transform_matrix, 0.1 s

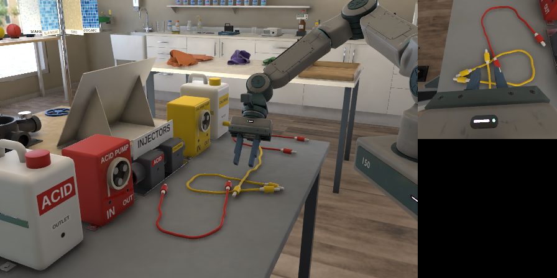R 429 -218 70, 32 59 -74, 88 -48 0, 30. Base. Camera 662 727 472, -14 -93 -33, -99 14 0
matrix: 0.359 0.876 0.321 0.429 0.651 -0.482 0.586 -0.218 0.669 -0.002 -0.744 0.070; gripper: 0.030
base: 0.000 0.000 0.000

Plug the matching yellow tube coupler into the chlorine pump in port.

matrix: 0.336 0.893 0.300 0.432 0.663 -0.451 0.597 -0.211 0.669 -0.002 -0.744 0.060
